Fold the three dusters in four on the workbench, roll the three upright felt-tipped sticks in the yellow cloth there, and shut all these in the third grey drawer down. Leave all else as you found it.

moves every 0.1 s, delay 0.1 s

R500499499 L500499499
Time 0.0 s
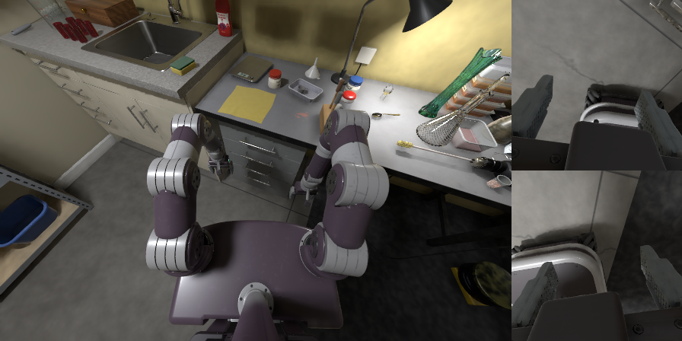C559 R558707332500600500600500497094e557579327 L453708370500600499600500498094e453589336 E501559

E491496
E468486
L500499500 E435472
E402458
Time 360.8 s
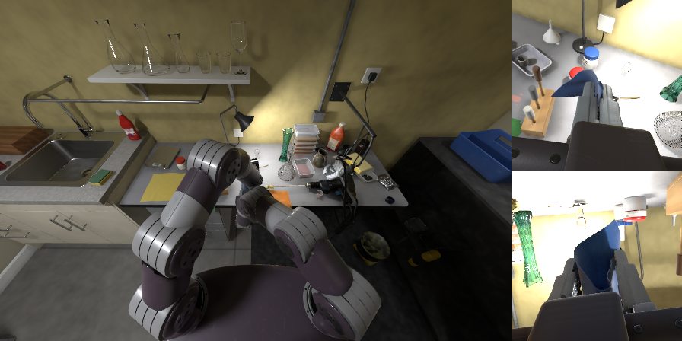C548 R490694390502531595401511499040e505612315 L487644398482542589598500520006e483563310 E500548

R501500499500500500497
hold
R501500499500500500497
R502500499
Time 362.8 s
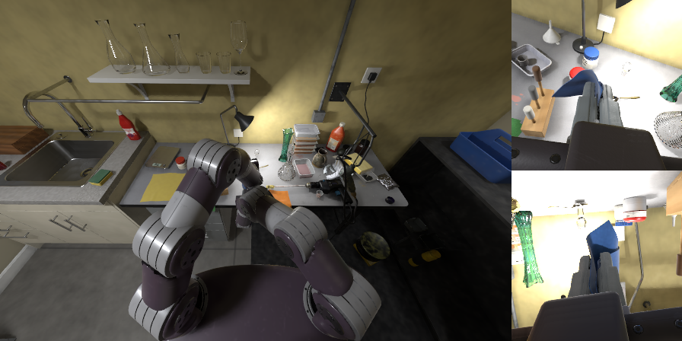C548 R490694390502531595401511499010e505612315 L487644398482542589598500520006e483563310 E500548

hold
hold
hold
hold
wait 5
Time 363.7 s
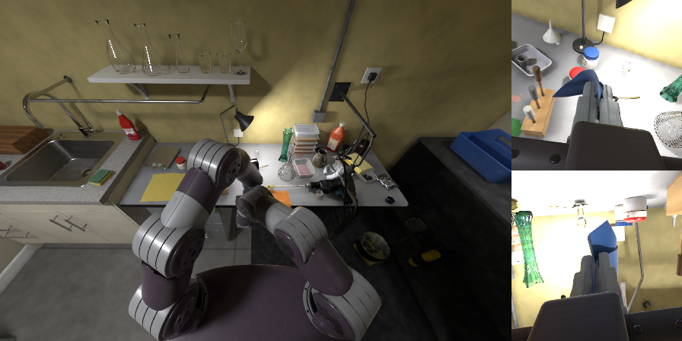C548 R490694390502531595401512499007e505612315 L487644398482542589598500520006e483563310 E500548

hold
hold
hold
hold
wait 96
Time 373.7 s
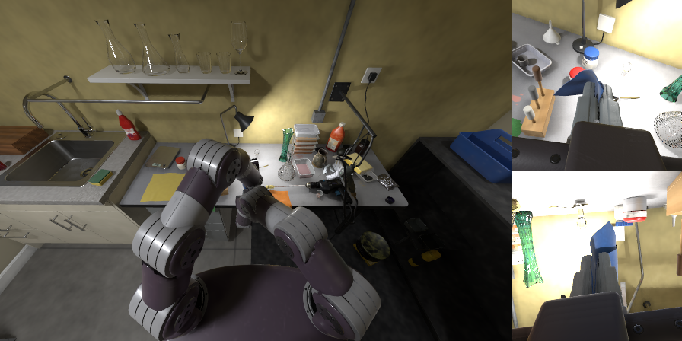C548 R490694390502531595401512499007e505612315 L487644398482542589598500520006e483563310 E500548

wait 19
R503500500500499498500 L500499500500499498500
R506499500500498496500 L498499501500498496500
R509498501500497493500 L496499501500498493500
R512498503500496491500 L494500502501497491500
R513496504499495489500 L493500502501496489500
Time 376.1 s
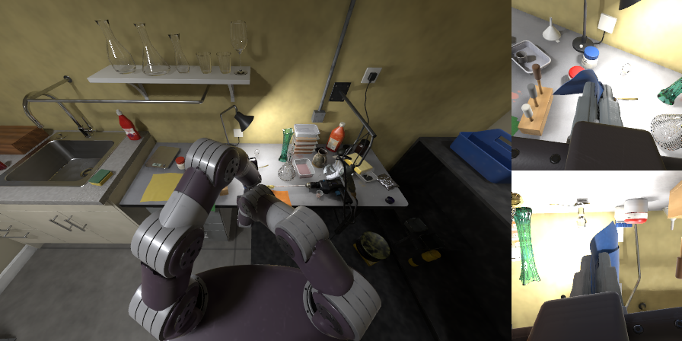C548 R492694390502532595402518496007e506611316 L486644398483543588597494522006e481563310 E500548

R514496504499494488500 L493500502501496488500
R515496504499494488500 L492501501500496487500
R515495504499494488500 L492502502500496488500
R514495504499494488500 L493503501501496488500
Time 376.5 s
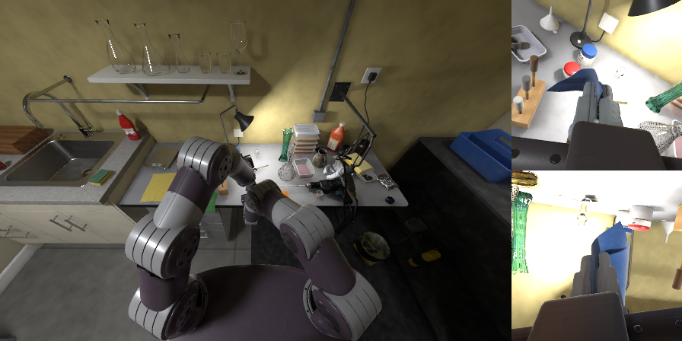C548 R498692392499533594407534487007e511608319 L482644399485546588593476528006e478562310 E500548

R514496504500495488500 L493504501501495487500
R514496504500495488500 L493505500501495487500
R513495504499494488500 L493506500501496488500
R513495505499494488500 L494507499501496488500
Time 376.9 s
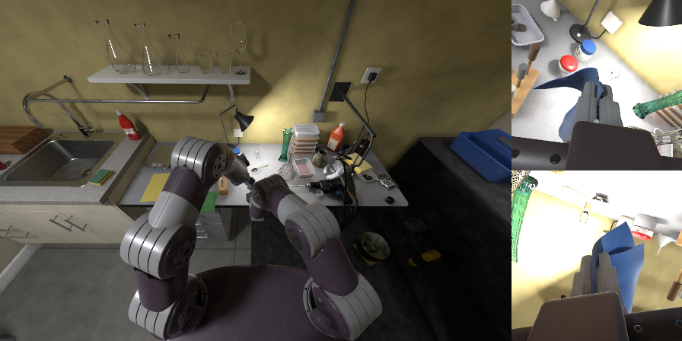C548 R503690394498535594417551479007e516604321 L478646400488547587584459534006e474562311 E500548

R513496504499495488500 L494508499501496488500
R512496504499495489500 L495509499500496488500
R512496504499494488500 L495510498500496487500
R512496504499494488500 L496512497501496487500
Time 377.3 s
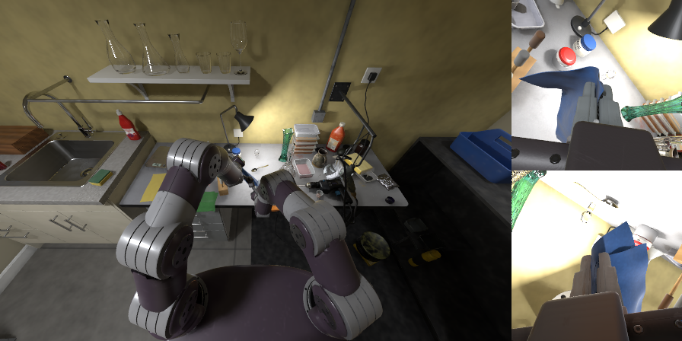C548 R508688397496537593429564471007e520601323 L474649400491549587573444539006e471564312 E500548

R512496504499495488500 L497513497501495488500
R510497504499495488500 L497514497501495488500
R510497503499494488500 L497514497501496487500
R510497503499494488500 L497515496501496487500
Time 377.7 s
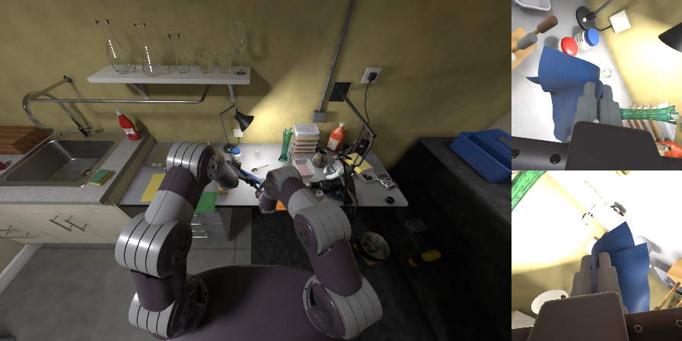C548 R512686399496540592445576465007e524598325 L472655399495549587558431543006e469567314 E500548

R509498503499494488500 L498516495501496488500
R508498503499495488500 L499517495501496488500
R508498503499495488500 L499518495501496488500
R508499503499494489500 L500519495501496488500
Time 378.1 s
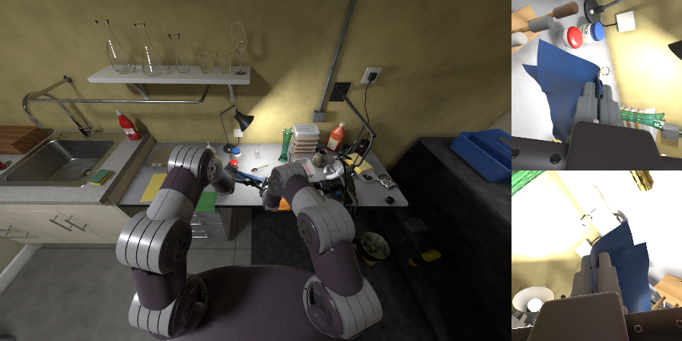C548 R516685400495542591464584459007e527596326 L470662398499549587540421545006e468572316 E500548

R507499503499494489500 L501520494500496488500
R506499503499494488500 L501519495501496487500
R506499502499495488500 L501520494501496487500
R506499502499495489500 L502519494501496489500
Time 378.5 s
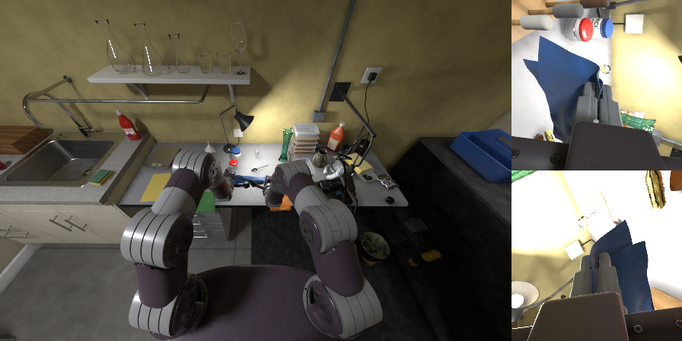C548 R518684402495545589483588455007e530594326 L470670396502548588522414547006e467578319 E500548

R505500502500495490500 L503517495501496490500
R503500501500497492500 L503513496501497492500
R502500500499498495500 L502509496500499495500
L501505497500499497500
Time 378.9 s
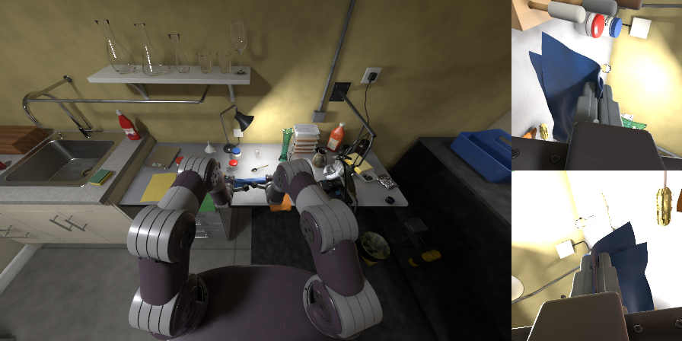C548 R520684403496546588500589454007e531593327 L470677394505547588505412547006e467585321 E500548

hold
hold
hold
hold
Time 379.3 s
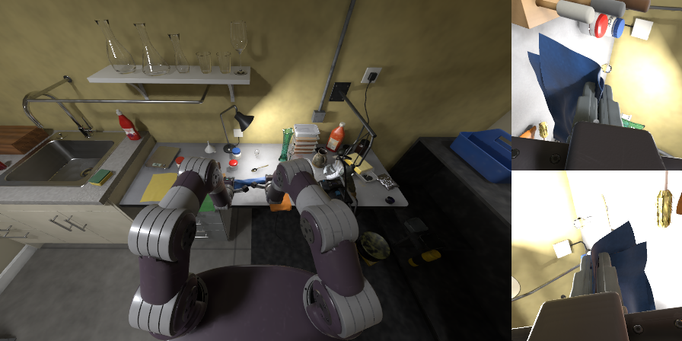C548 R520684403496547588502588453007e531593327 L470679394505547588502412547006e466586322 E500548

hold
hold
hold
hold
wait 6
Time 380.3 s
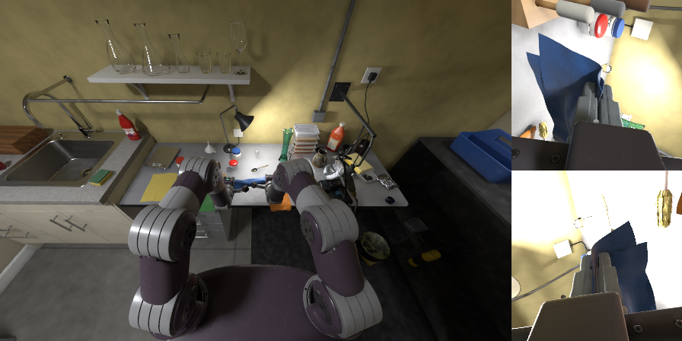C548 R520684403496547588502588453007e531593327 L470679394505547588503412547006e466585321 E500548

hold
hold
hold
hold
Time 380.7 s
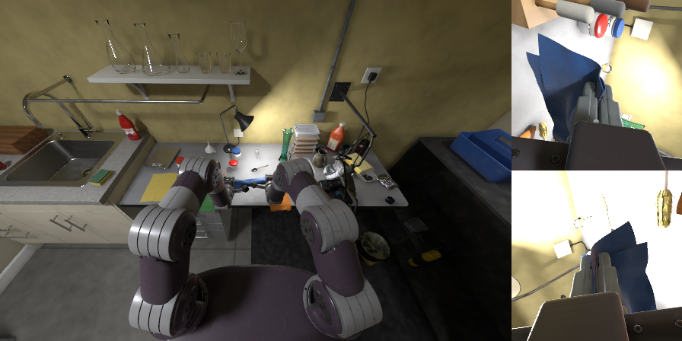C548 R520684403496547588502588453007e531593327 L470678394505547588503412547006e466586321 E500548

hold
hold
hold
hold
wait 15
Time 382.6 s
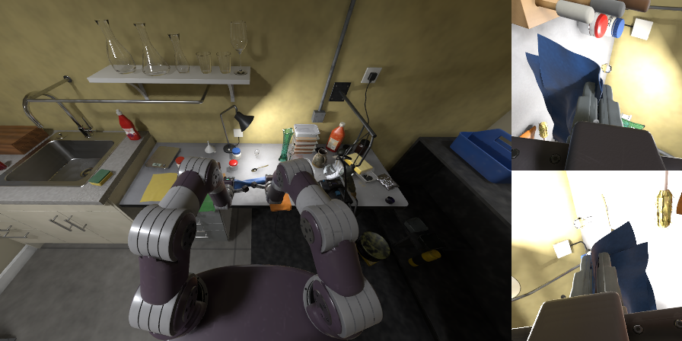C548 R520684403496547588502588453007e531593327 L470679394505547588503412547006e466585321 E500548

hold
hold
hold
hold
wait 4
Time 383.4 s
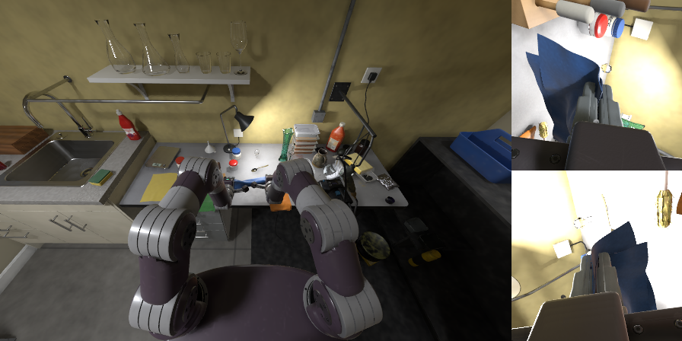C548 R520684403496547588502588453007e531593327 L470679394505547588503412547006e466585321 E500548

hold
hold
hold
hold
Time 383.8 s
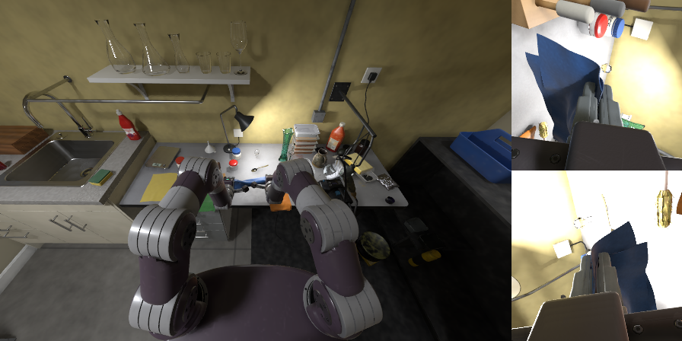C548 R520684403496547588502588453007e531593327 L470678394505547588503412547006e466585321 E500548

hold
hold
hold
hold
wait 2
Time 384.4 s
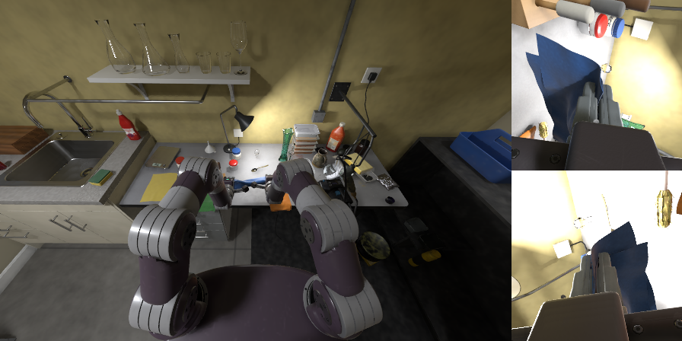C548 R520684403496547588502588453007e531593327 L470679394505547588502412547006e466586321 E500548

hold
hold
hold
hold
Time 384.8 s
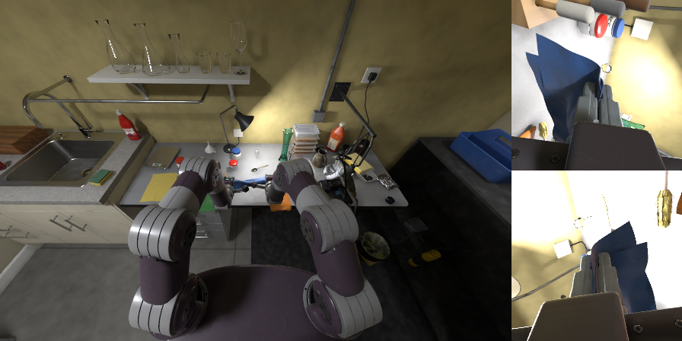C548 R520684403496547588502588453007e531593327 L470679394505547588502412547006e466586321 E500548

hold
hold
hold
hold
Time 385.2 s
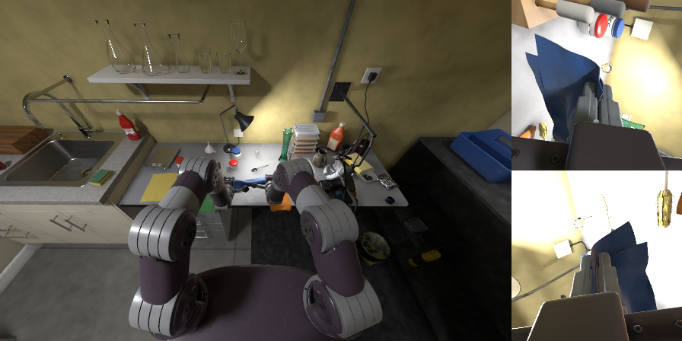C548 R520684403496547588502588453007e531593327 L470679394505547588502412547006e466585321 E500548

hold
hold
hold
hold
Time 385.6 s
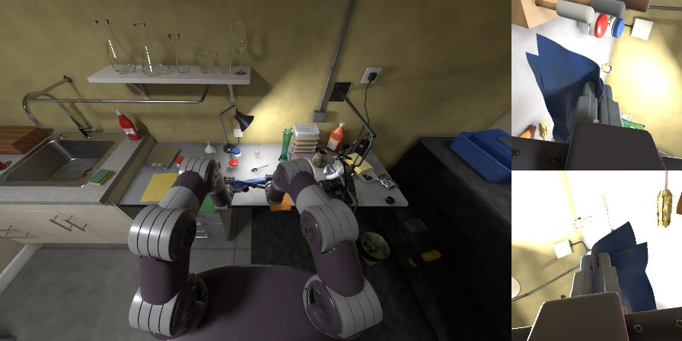C548 R520684403496547588502588453007e531593327 L470679394505547588502412547006e466585321 E500548

hold
hold
hold
hold
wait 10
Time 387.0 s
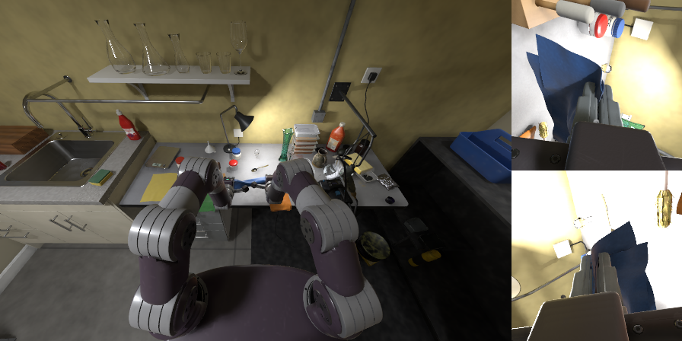C548 R520684403496547588502588453007e531593327 L470679394505547588503412547006e466585321 E500548

hold
hold
hold
hold
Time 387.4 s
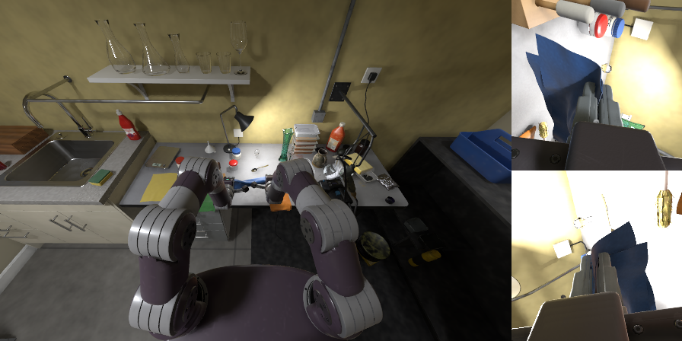C548 R520684403496547588502588453007e531593327 L470679394505547588502412547006e466585321 E500548

hold
hold
hold
hold
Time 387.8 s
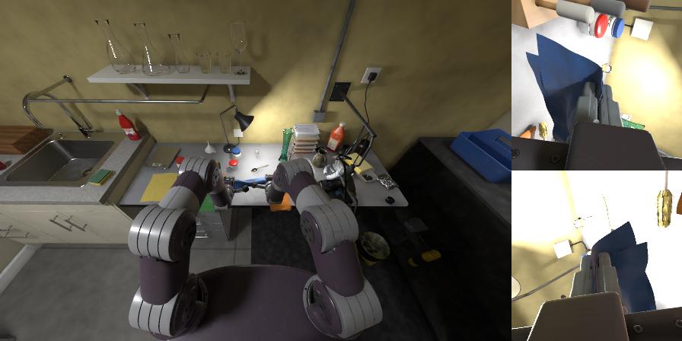C548 R520684403496547588502588453007e531593327 L470679394505547588502412547006e466585321 E500548

hold
hold
hold
hold
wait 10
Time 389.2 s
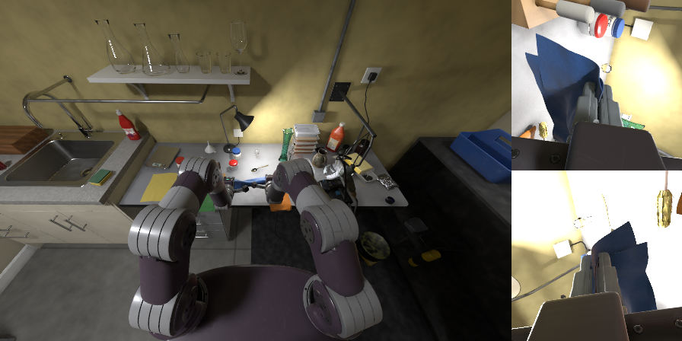C548 R520684403496547588502588453007e531593327 L470679394505547588503412547006e466585321 E500548

hold
hold
hold
hold
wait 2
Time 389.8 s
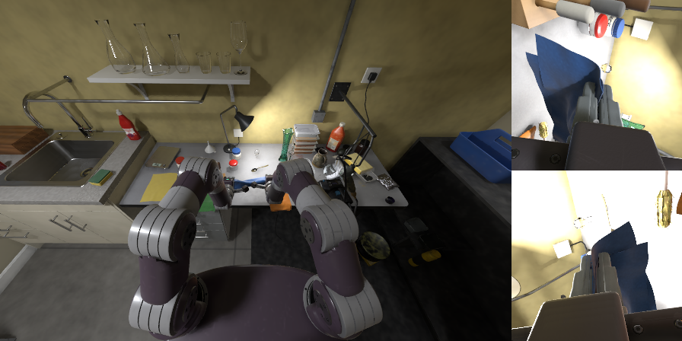C548 R520684403496547588502588453007e531593327 L470679394505547588502412547006e466585321 E500548

hold
hold
hold
hold
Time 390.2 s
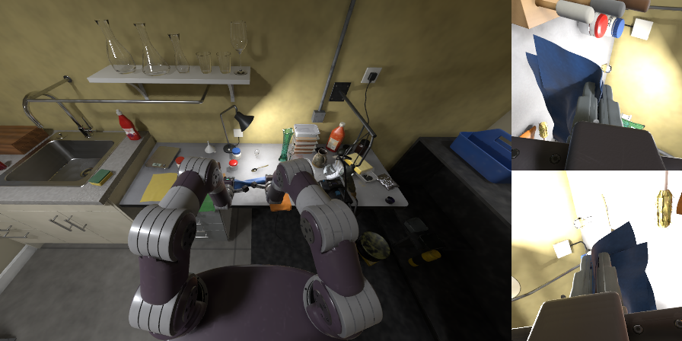C548 R520684403496547588502588453007e531593327 L470679394505547588503412547006e466585321 E500548

hold
hold
hold
hold
hold
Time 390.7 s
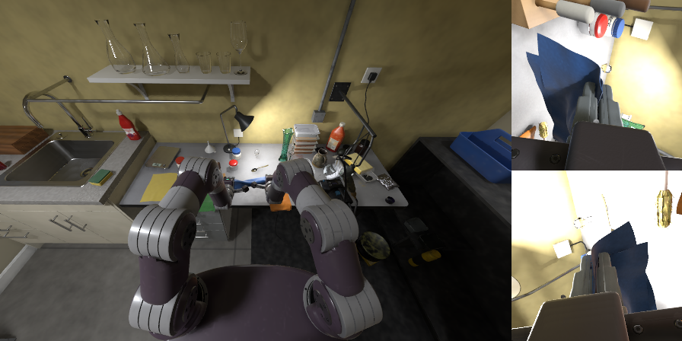C548 R520684403496547588502588453007e531593327 L470679394505547588503412547006e466585321 E500548

hold
hold
hold
hold
hold
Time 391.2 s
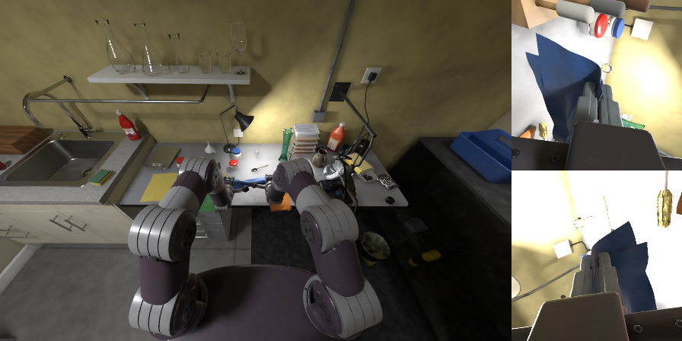C548 R520684403496547588502588453007e531593327 L470679394505547588502412547006e466585321 E500548

hold
hold
hold
hold
hold
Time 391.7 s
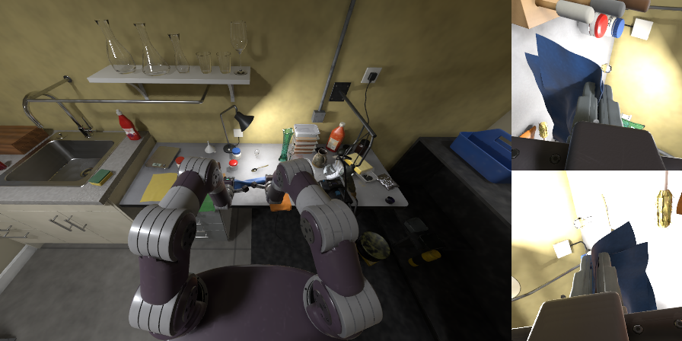C548 R520684403496547588502588453007e531593327 L470679394505547588502412547006e466585321 E500548

hold
R503503499501501499500 L503502503500501500500
R504506498501503499500 L504504508501503500500
R504510497501504500500 L504507512501505500500
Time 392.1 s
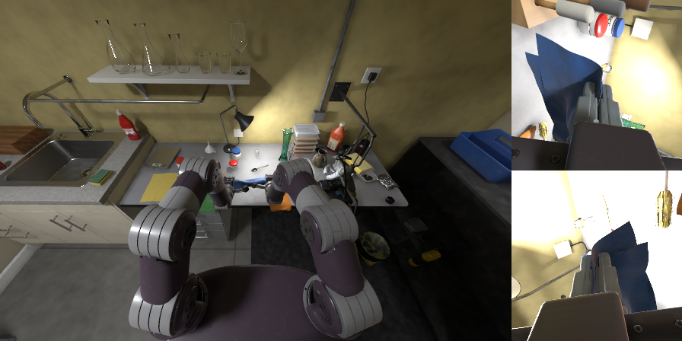C548 R520684403497547588502588453007e531593327 L471679394506547588503412547006e466586322 E500548

R505512497502506500500 L505509514502506500500
R506514496502507500500 L506510514502506500500
R506515495502508500500 L507511513502507500500
R505514495503508500500 L507512511502508500500
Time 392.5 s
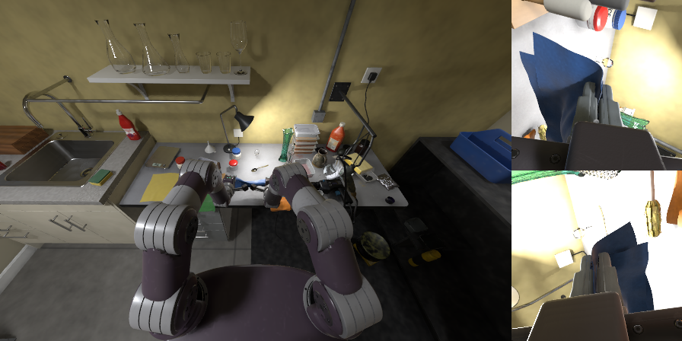C548 R522689402504545589498589455007e528599327 L472682401513545588506411544006e464592325 E500548

R505514495503508500500 L505511509502508500500
R504513495502508500500 L504511506502508499500
R504512495502507500500 L504512503503507499500
R503511494503504500500 L503512499503504500500
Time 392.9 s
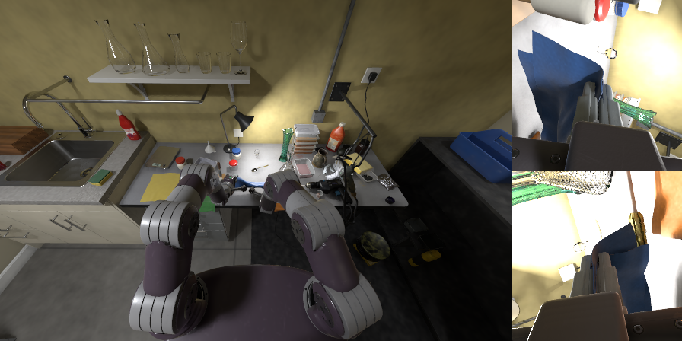C548 R523695400515542589493591459007e524606327 L474687405523542588511409541006e461599328 E500548

R501510494503500499500 L502511496503500500500
R501509494504498499500 L501511493504498499500e495515507
R500509494504497500500 L500512490504497499500e496515507
R499510493503496500500 L499512487503497499500
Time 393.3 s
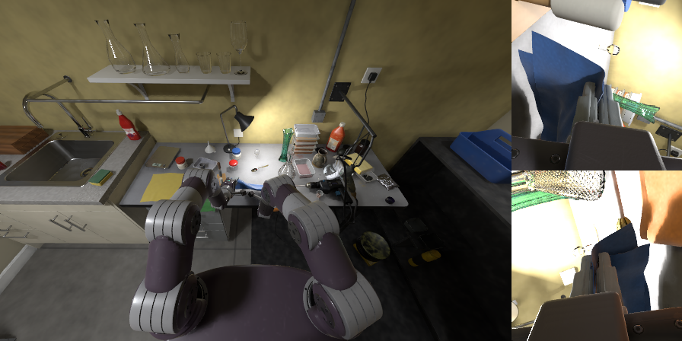C548 R524700398517538591493593463007e522612326 L475693404525538589511407536006e461605330 E500548

R500509493503496500500 L499512485503497499500
R500507493504496499500 L499512484504497500500
R499507493504496499500 L499512484504497500500
R499508493504497500500 L499512484504497499500
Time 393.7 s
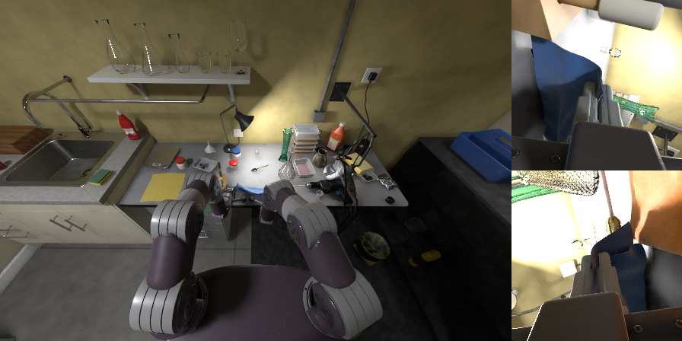C548 R523703396512533594496594467007e523617326 L474697398522533592508406532006e462611330 E500548

R500508493504497500500 L500512484504497499500
R499507494504496500500 L500512485504497499500
R499507494503496500500 L499511486503496499500
R500507493503497500500 L499511486503497500500
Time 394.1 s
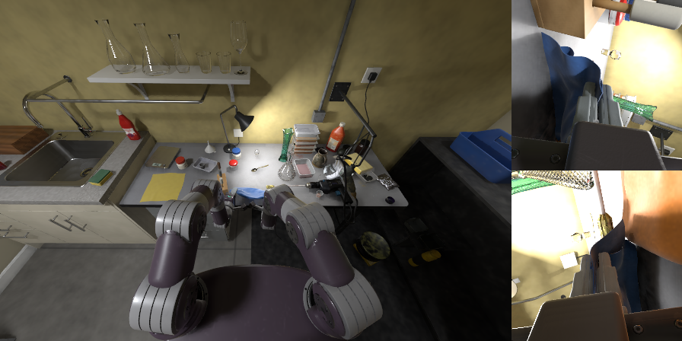C548 R522706393508528596498596472007e523623325 L473703392518528594505404527006e464618328 E500548

R499506493503497500500 L499512487504497500500
R499506493503497500500 L499511487504497500500
R499506493503497500500 L499511487504497500500
R499505494504497500500 L498511486504497499500
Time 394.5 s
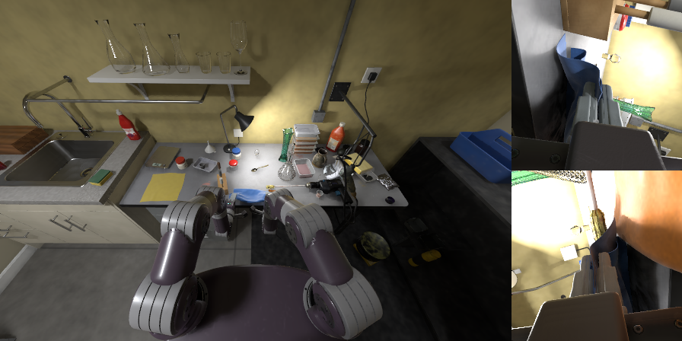C548 R521709391503524597499597476007e524628324 L472707386514523596504403523006e465625326 E500548

R499505494503497500500 L499512486504497499500
R499505494502497500500 L499512487504497500500
R499505494502497500500 L500512487503497500500
R499504495502498500500 L500511487502497500500
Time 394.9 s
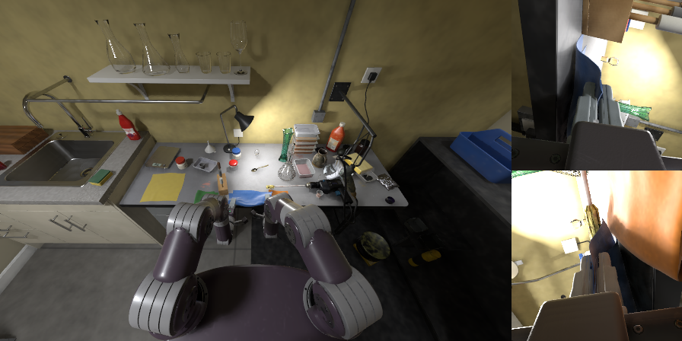C548 R520711388499520598500598480007e525632323 L471712381510517598502401517006e467634324 E500548

R500503496502498500500 L500509489502498500500
R500503496 L500508492502499500500
R500503497 L500506494502499500500
R500501499500499500500
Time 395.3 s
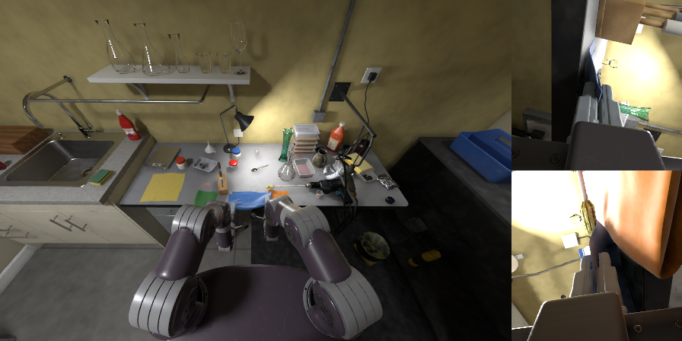C548 R519712387496518598501598483007e525634322 L470716377507514599501401514006e468640321 E500548

R501500499
hold
hold
hold
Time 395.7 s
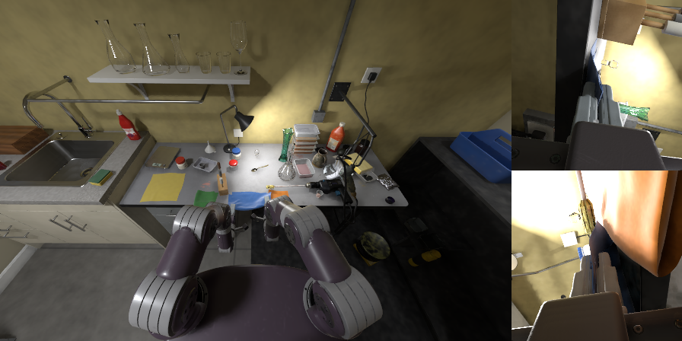C548 R519713386495518598501598482007e525634322 L470717376506514599501401513006e469641321 E500548

hold
hold
hold
hold
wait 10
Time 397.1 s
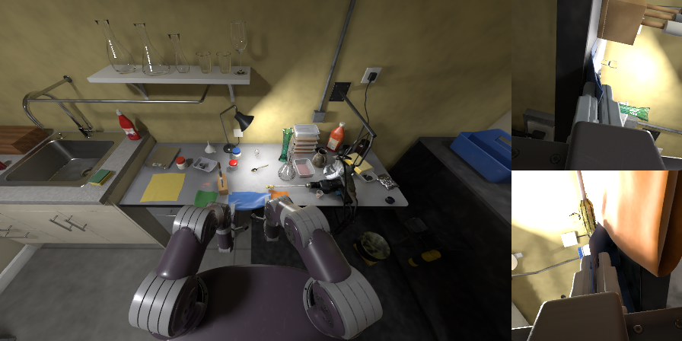C548 R519713386496518598501598482007e525634322 L470717376506514599501401514006e469641321 E500548

hold
hold
hold
hold
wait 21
